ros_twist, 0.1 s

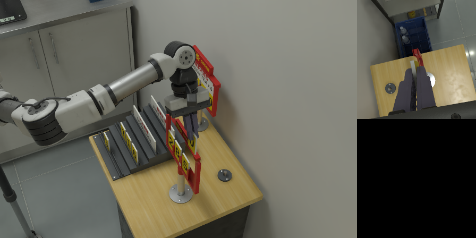R 811 -238 363, 10 -41 -91, -96 -26 1, 4. Camera 623 -1024 1288, 13 67 -73, 99 -17 1

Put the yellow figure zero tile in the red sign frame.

twist: {linear: {x: 0.007, y: -0.027, z: -0.042}, angular: {x: -0.01, y: -0.05, z: -0.03}}
gripper: {position: 0.000}
